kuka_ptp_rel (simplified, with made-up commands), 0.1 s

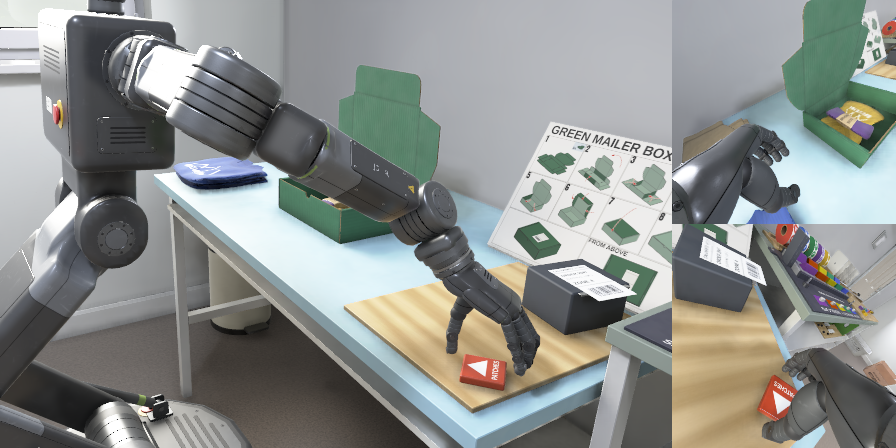R joints 72 100 -99 97 48 -41 76, 331 -654 801, 0 0 -100, 63 -77 0, 77, tips 15 1 125, 21 93 126, 4 93 125, -13 94 122, -28 95 107. L joints 38 60 -22 96 90 -70 6, 491 309 919, -14 -41 -90, -95 33 0, 42, tips 15 -18 124, 21 -75 125, 4 -75 125, -12 -76 122, -28 -77 109. Torso joints 261. Base. Camera -265 -1150 1253, 53 78 -34, 84 -55 4

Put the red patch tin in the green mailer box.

R: PTP_REL {A1 -0.33, A2 -0.37, A3 -0.54, A4 -0.41, A5 -0.63, A6 0.66, A7 0.85}
R: GRIP(77.5)
L: GRIP(41.6)
